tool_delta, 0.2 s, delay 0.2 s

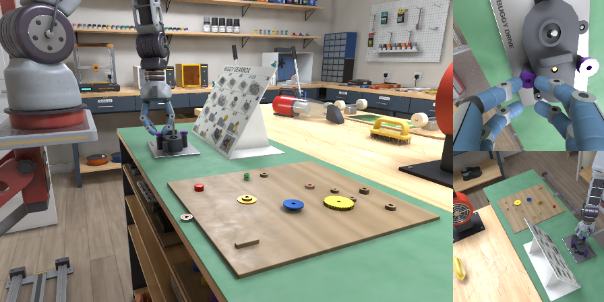R -211 213 1006, 4 100 -8, 99 -2 15, 14, tips 18 -14 146, 18 15 147, -18 15 146, -18 -15 146. Base. Camera 289, 0 27 96, 100 0 0

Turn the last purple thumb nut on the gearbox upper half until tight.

R502496502503499534488t500506500i500494500m500493500r500507500 B500500500
